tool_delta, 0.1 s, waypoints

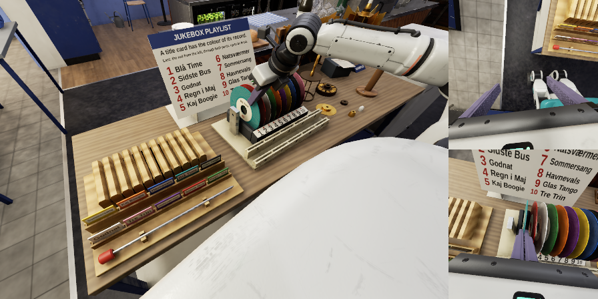R 96 356 534, -27 88 39, 82 0 57, 1. L -343 240 -109, 0 100 0, 68 0 74, 128. Base. Head -41 49. Camera 1302, 0 75 66, 100 0 0

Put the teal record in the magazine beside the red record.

R499500500500500500512 L500501500 B500500500 E500499
